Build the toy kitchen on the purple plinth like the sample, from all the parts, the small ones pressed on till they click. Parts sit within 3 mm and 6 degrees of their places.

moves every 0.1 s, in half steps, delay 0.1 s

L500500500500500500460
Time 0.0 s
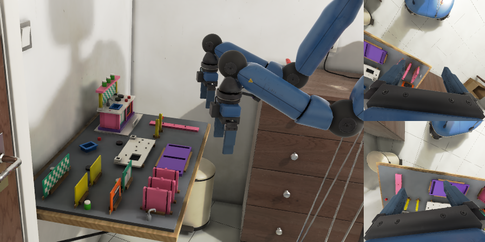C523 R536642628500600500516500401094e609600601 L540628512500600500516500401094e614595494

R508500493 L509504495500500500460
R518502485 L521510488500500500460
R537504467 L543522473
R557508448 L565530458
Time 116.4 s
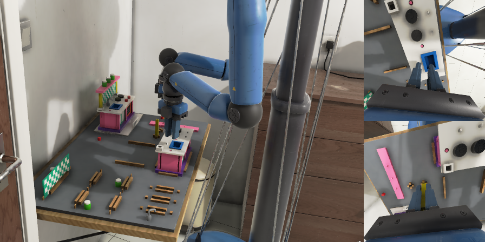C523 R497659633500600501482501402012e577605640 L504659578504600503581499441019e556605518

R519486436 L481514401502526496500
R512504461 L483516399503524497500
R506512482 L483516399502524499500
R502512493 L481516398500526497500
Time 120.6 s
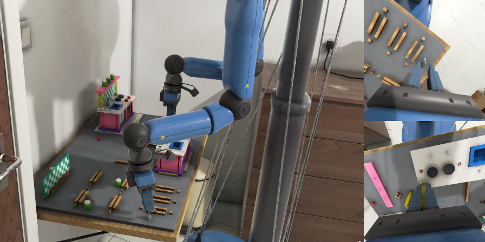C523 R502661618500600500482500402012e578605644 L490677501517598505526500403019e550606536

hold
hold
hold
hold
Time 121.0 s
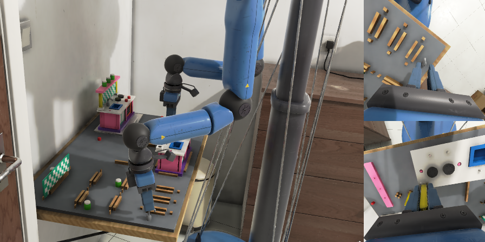C523 R502661618500600500482500402022e578605644 L490677501517598505526500403019e550606536

hold
hold
hold
hold
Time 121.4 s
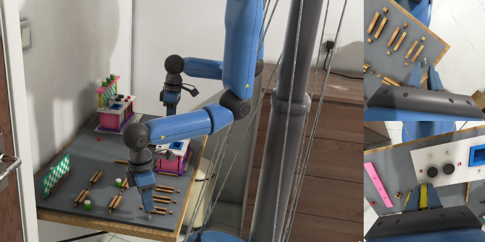C523 R502661618500600500482500402022e578605644 L490677501517598505526500403019e550606536

R484500503 L502498499500494500500
R468498506 L502496499500488500500
R460486508 L502492499500480500500
R461470507 L502492499500472500500
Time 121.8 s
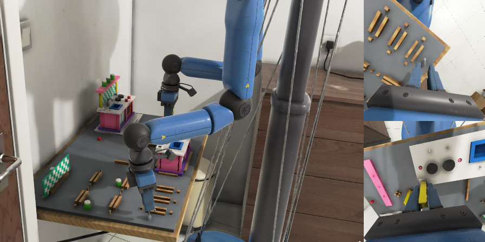C523 R499661619500600500482500402022e575606643 L491677501517598505530500405019e550606536

R475444505 L502494499500476500500
R492424509500500500506 L502498499500484500500
R500440531 L502504499500490500500
R500474555 L502506499
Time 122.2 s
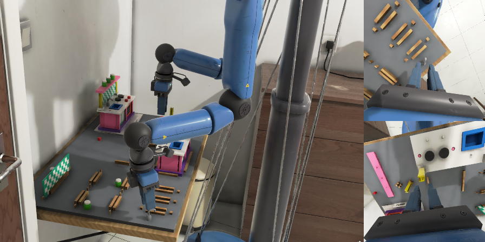C523 R493650620500600500482500402022e570606640 L491676500515598508546500411019e550606536

R498510578 L502506499
R497536592 L500504500
R496548598
R498548599 L500502500
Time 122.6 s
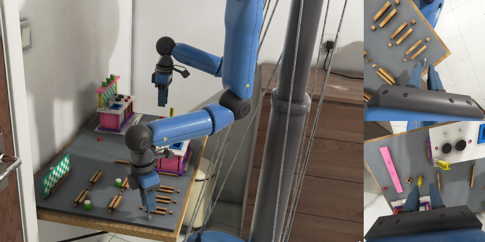C523 R493650636500600499482499402028e572606639 L491677500515598509548500412019e549606536

R498548599 L500502500
R498548599
R498548599
R498550599
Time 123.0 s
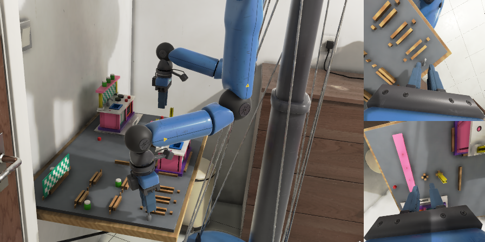C523 R493661658500600499482499402028e569606636 L491677500515598508547500412019e549606536

R495550599
R496550598
R497552592
R498552578
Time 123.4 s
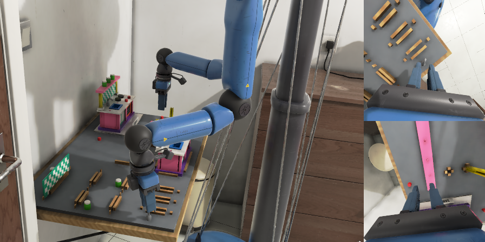C523 R492672679500600499482499402028e561607639 L491677500515598508547500412019e549606536

R499548551
R499540524
R500526506
R500514500
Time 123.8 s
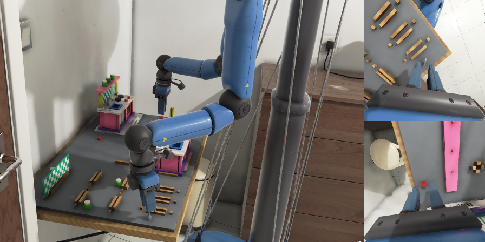C523 R492682691500600499482499402028e554606644 L491677500515598508547500412019e549606536

R500506500
R500504500
hold
hold
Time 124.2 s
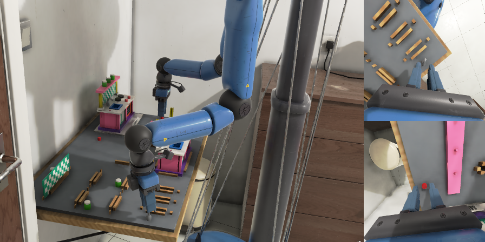C523 R492684691500600500482500402028e554606645 L491677500515598508547500412019e549606536

R500500500
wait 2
L500500500500506500500
L498502501498512501500
L498502501498516501500
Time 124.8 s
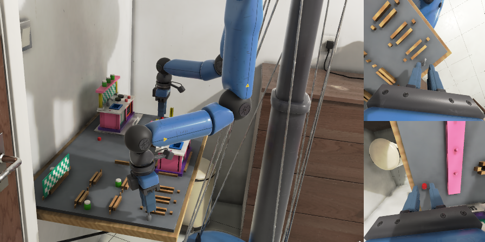C523 R492684691500600500482500402028e554606645 L491677500515598508546500411019e549606536

L498504501500520500500
L498512501500514500500
L498522501500506500500
L498530501
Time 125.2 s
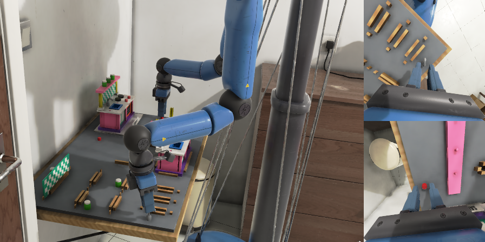C523 R492684691500600500482500402028e554606645 L491679500516599506535500406019e550606536

L498530501
L500518500
hold
hold
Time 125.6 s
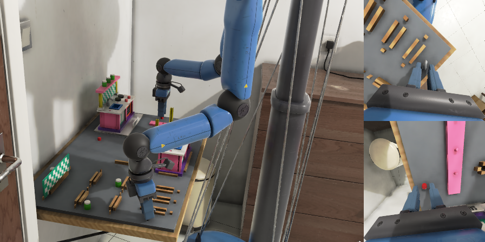C523 R492684691500600500482500402028e554606645 L490685501516599506534500406019e548606535

L500500500500500500480
L500500500
hold
hold
hold
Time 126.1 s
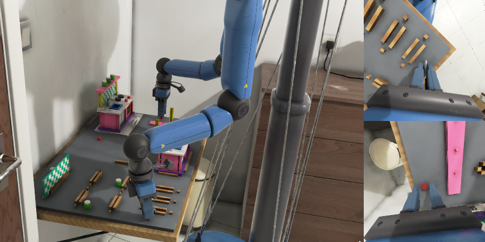C523 R492684691500600500482500402028e554606645 L490685501516599506534500406005e548606535

hold
hold
hold
hold
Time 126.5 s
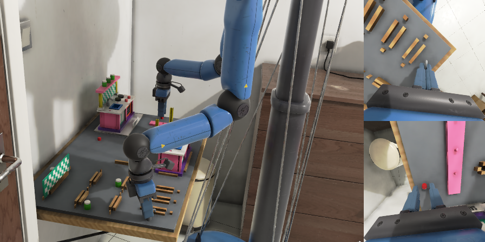C523 R492684691500600500482500402028e554606645 L490685501516599506534500406004e548606535

hold
L500484500
L501468507500502500500
L503452529500506500500
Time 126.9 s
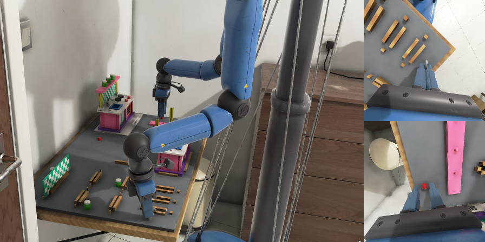C523 R492684691500600500482500402028e554606645 L490683501516599506534500406004e549606536

L507446554500510500500
L511452577500514500500
L512464592502518499500
L512470597502518499500
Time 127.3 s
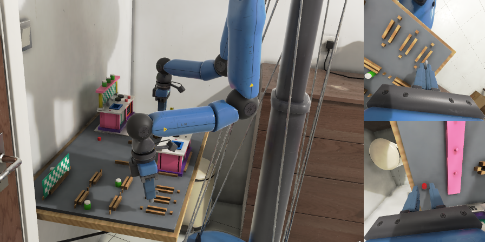C523 R492684691500600500482500402028e554606645 L491673511516599504527499404004e556605537

L512472600502518499500
L512472600502518499500
L512472600503518500500
L510472599503518500500
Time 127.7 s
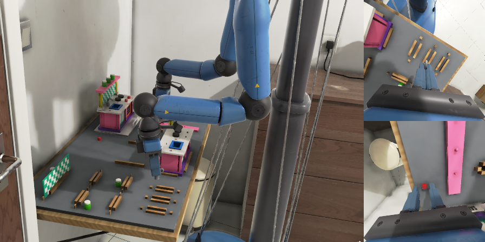C523 R492684691500600500482500402028e554606645 L494666533517599501513498401004e564604532

L512472600502520499500
L512470600502520499500
L512470600503518500500
L512472600502518499500
